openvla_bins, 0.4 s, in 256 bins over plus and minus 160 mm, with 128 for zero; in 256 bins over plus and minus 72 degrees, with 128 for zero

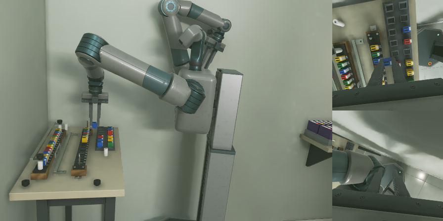R 226 -268 1629, -40 86 31, 84 22 50, 30. L -375 66 1417, -11 94 31, 98 4 22, 24. Base. Camera 545, 9 -96 -25

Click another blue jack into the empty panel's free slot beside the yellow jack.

128 128 128 128 128 128 61 121 146 64 132 128 129 0 128 128 128
